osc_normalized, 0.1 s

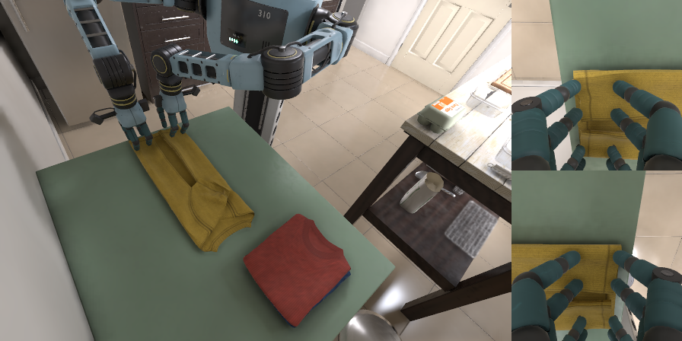R 439 -200 33, -5 3 -100, -50 -87 0, 34, tips 19 -25 131, 19 25 131, -19 25 131, -19 -24 131. L 342 -144 33, 4 -3 -100, 50 87 0, 34, tips 18 25 131, 19 -25 131, -19 -25 131, -19 25 131. Base. Camera 857 259 596, -64 -13 -76, -36 92 14

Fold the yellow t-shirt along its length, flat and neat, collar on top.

[-0.001, 0.000, -0.021, -0.004, -0.007, 0.001, 0.38, 0.000, 0.000, 0.000, 0.000, 0.000, 0.000, 0.000, 0.000, 0.000, 0.000, 0.000, 0.000, 0.000, -0.001, -0.020, 0.003, 0.006, 0.000, 0.39, 0.000, 0.000, 0.000, 0.000, 0.000, 0.000, 0.000, 0.000, 0.000, 0.000, 0.000, 0.000, 0.000, 0.000, 0.000]
